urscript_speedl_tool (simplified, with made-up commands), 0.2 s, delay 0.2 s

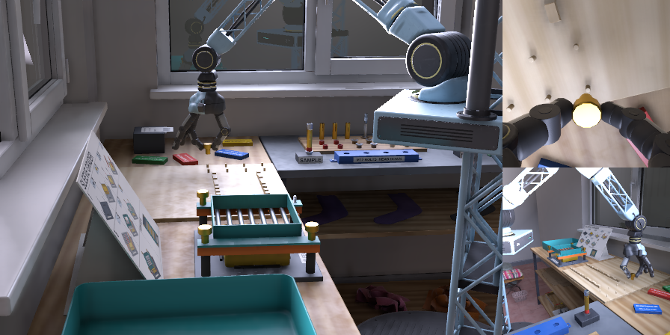R -138 536 2138, 0 100 0, -98 0 20, 24, tips 0 -24 175, 30 100 175, 0 23 177, -30 98 175. Base. Camera 627, 0 28 96, 100 0 0

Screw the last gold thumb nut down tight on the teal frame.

speedl(in_tool([0.227, -0.160, -0.040, 0.03, -0.02, 0.06]), a=5)
rq_move(240)
set_thumb([0.000, 0.000, 0.000])
set_index([0.000, 0.000, 0.000])
set_middle([0.000, 0.000, 0.000])
set_ring([0.000, 0.000, 0.000])
set_base([0.000, 0.000, 0.00])
